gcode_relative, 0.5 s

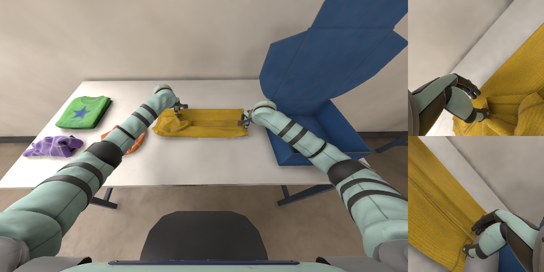R 578 -203 32, 0 0 -100, 100 1 0, 32, tips 13 17 104, 18 61 105, 3 62 105. L 661 140 39, 0 -1 -100, -100 -1 0, 32, tips 13 -17 104, 18 -61 106, 4 -62 105. Base. Head 0 48. Camera 134 -1 563, 57 0 -82, 0 -100 0

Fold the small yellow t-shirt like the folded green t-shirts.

T1 G91 G1 X-5.7 Y4.8 Z62.2 A0.0 B0.0 C0.0 S31.8
T2 G91 G1 X3.7 Y32.8 Z62.2 A0.0 B0.0 C0.0 S31.5
